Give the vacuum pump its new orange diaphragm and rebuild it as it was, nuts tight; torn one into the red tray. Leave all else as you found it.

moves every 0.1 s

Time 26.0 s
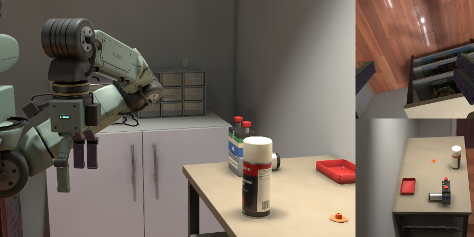C512 R454572461500600500509500600120e475542543

hold
R502499503
R505498508500499500500
R510497518500497500500
R515495529500495500500
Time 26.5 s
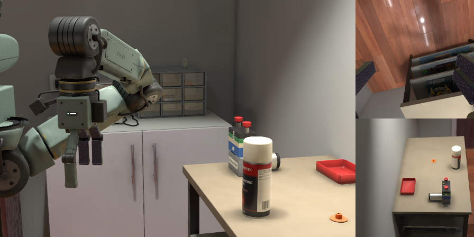C512 R457571466500600500506500600120e475543547

R521493539500494500500
R524492545500493500500e480505544
R526492547500493500500e470497548
R526491548501493500500e464492546
R527491548501492500500e466496540
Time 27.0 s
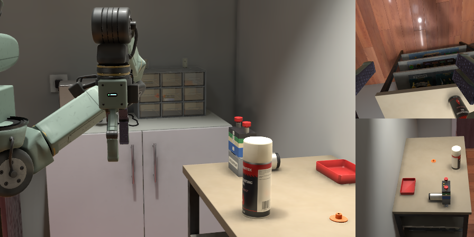C512 R470567490500600499493501600120e463545569

R526492547501492500500e465496534
R526492548501493500500e467497530
R526491548501493499500e466494525
R526491547501492499500e470496521
R525492546501492500500e474496516
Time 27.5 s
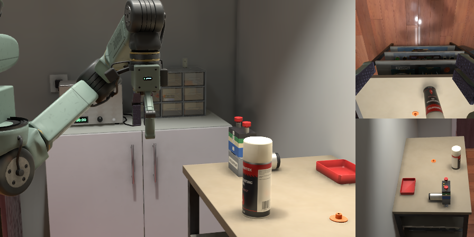C512 R483562516500600500479500598120e446544584

R524492543500493500500e476494512
R521493538500494500500e479492508
R519494533501495499500e483492505
R516495528501496499500e487493503
R513496523501497499500e490494501
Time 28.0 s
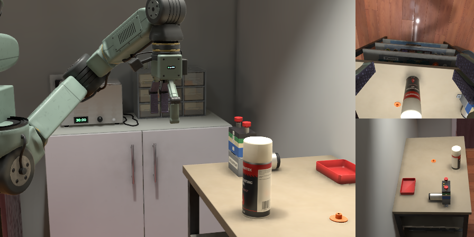C512 R493559534500600499470501595120e436541589

R511497519501497500500e493496500
R508498514e496497500
R505498509500498500500e497498500
R503499504
hold
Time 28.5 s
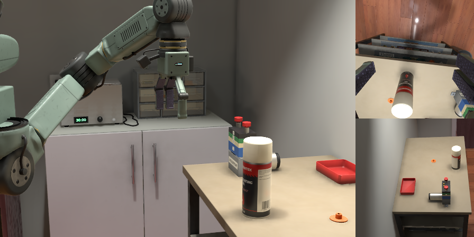C512 R496558540499600499467500594120e433540589

R500500500
hold
hold
B503501502
B512503507
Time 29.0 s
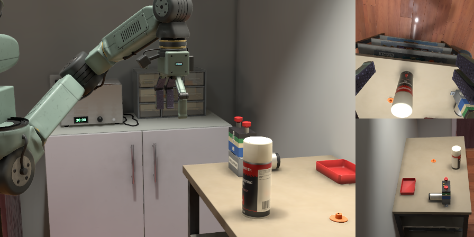C512 R497558540500600500467500594120e434540589

B523505513
R502502500500500500500 B535508519
R502501500 B546511525
B554513530
B560515534
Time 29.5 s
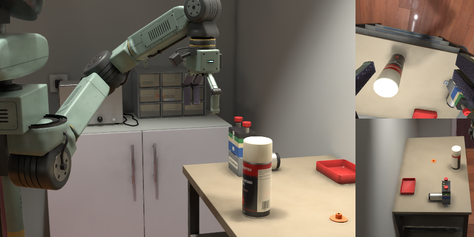C512 R517558557500600500459500591120e448540599

B564516537
B566517538
B564516537
B562515535
B557514532
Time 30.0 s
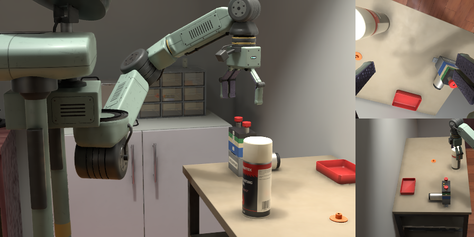C512 R545558587500600500447500585120e471540619

B551513529
B542510524
B530507517
B519505511
B508502505
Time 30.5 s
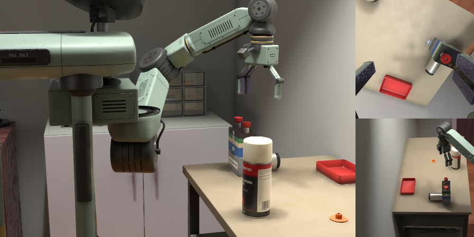C512 R558558604500600500441500581120e483540632

hold
hold
hold
hold
hold
hold
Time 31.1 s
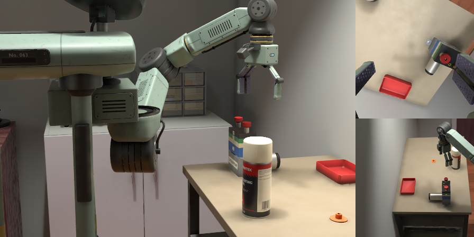C512 R558558603500600500441500581120e483540632

R500500501500500500460
R499501503500501500460
R499501502500501500460
R500500501500500500460
R500500500500500500460
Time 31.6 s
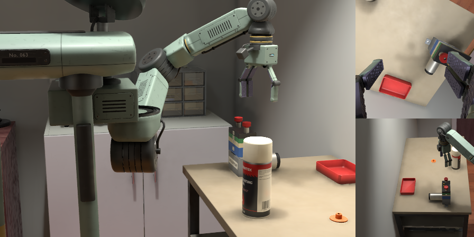C512 R558558604500600500442500581095e483540633

R500500500500500500460
R500500500500500500460
R500500500500500500464
hold
R500500500
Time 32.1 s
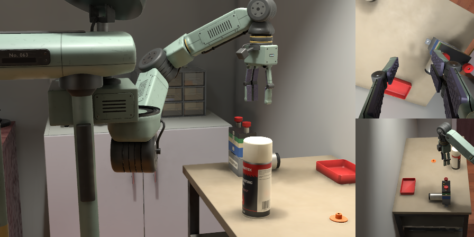C512 R558558604500600500442500581050e483540633

hold
R500501500500500500494
R500505500500501500500
R500511502500503500500
R498519510500506500500
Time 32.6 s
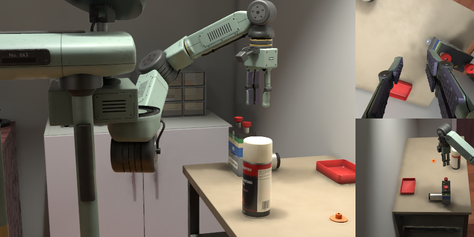C512 R558561605500600500444500583040e483542634

R495522520500509500500e487516510
R491517535500511500500e476507506
R488508546500511500500e475506505
R487503551500511500500e479510506
R487503552500511500500e482507504
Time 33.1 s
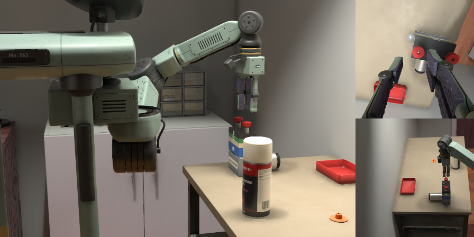C512 R553567623500600499460501591040e473547637

R487503549501511500500e483504502
R488504542501510500500e486503501
R492512532501510500500e489508503
R496521520501509500500e492512505
R498523509501506500500e490506502
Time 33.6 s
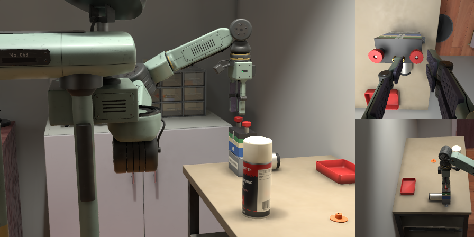C512 R547574643500600500478500598040e467552639

R499520502500503500500e490499499
R499514500e493497498
R500509500
R501504500
hold
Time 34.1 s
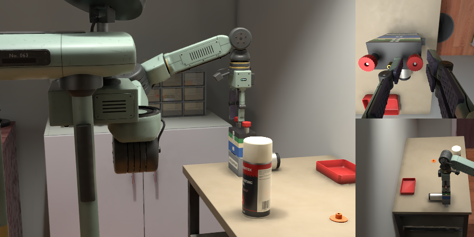C512 R547580643500600500480500598040e463552639

hold
hold
R500500500500501500460
hold
hold
hold
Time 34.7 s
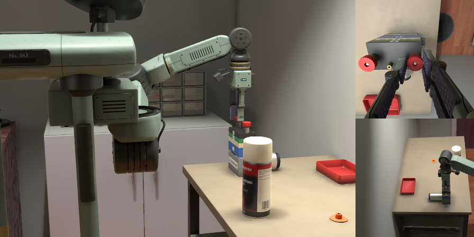C512 R547580643500600500481500598025e463552639

hold
hold
hold
hold
R500500500500495500500
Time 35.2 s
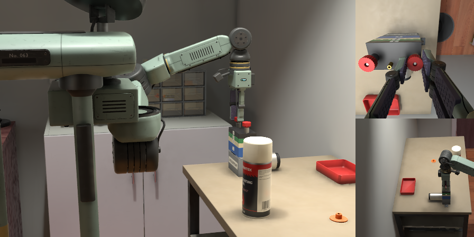C512 R547580643500600500480500598024e463552639

R499500500500488500500
R499500500500474500500
R499500500500458500500
R499500500500446500500e497493497
R499500500500443500500e500499500
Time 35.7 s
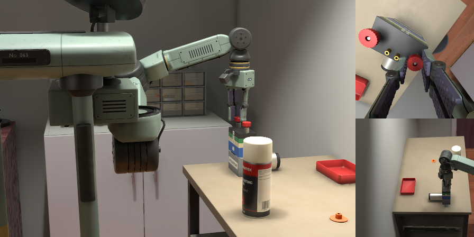C512 R547580643500600500424500565024e462548637

R499500500500442500500e500500500
R499500499500442500500e500499500
R499500499500443500500e500500500
R499500499500443500500e500500500
R499500499500442500500e500500500
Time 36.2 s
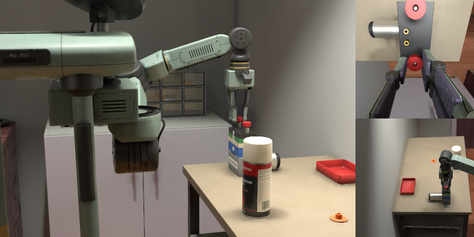C512 R547580643500600500405500468024e462548637

R499500499500441500500e500500500
R500500499500442500500e500500500
R500500499500443500500e500500500
R500500499500443500500e499500500
R500500500500443500500e499500500
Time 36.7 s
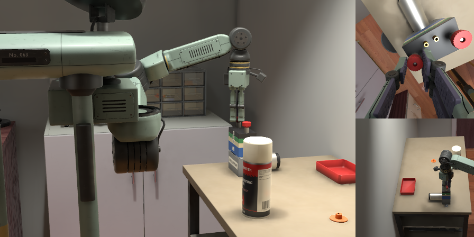C512 R547579643500600500481500402024e462548637

R500500500500442500500e499500500
R500500500500443500500e499501500
R500500499500443500500e499501500
R500500500500443500500e499500500
R500500500500442500500e499499499
